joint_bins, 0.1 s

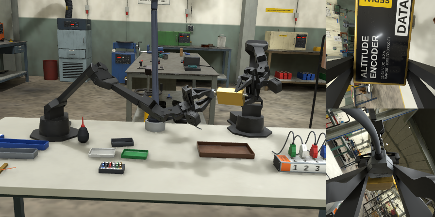R joints 56 48 64 134 61 -27, 337 164 248, -13 92 38, 35 -31 88, 32. L joints 16 -21 129 71 35 9, 394 259 249, 54 -72 -43, -32 30 -90, 59. Camera 1576 -231 508, -96 16 -24, 16 99 4

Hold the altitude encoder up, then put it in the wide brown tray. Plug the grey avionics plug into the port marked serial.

128 129 126 128 128 128 84 127 128 128 129 128 127 210
